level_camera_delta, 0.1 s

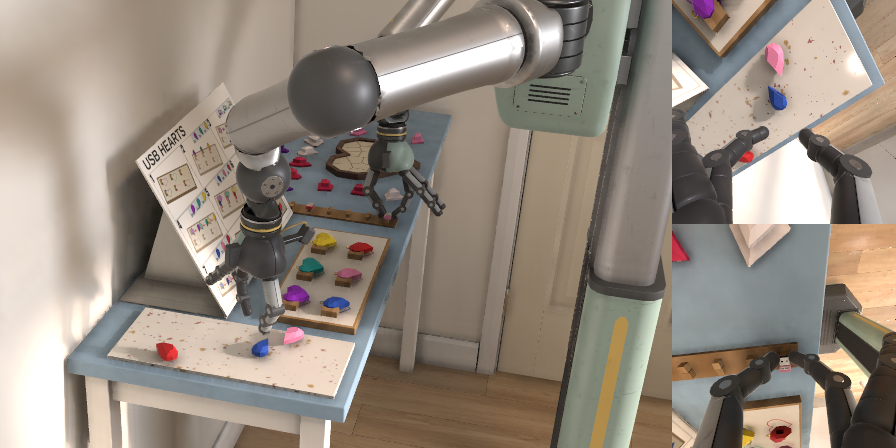R 151 844 1792, 3 99 -15, 97 -7 -22, 9, tips 0 -14 145, 23 103 129, 0 13 147, -23 103 129. L -81 777 1257, -3 100 4, 56 5 -83, 33, tips 0 26 145, 23 -103 129, 0 -25 146, -23 -103 129. Base. Camera 1669, 2 44 90, 100 -5 0

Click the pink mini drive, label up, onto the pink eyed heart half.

R500500500500500500491t500509496i500494505m500485493r500494505 L500500500t500500500i500499500m500500500r500500500 B500500500
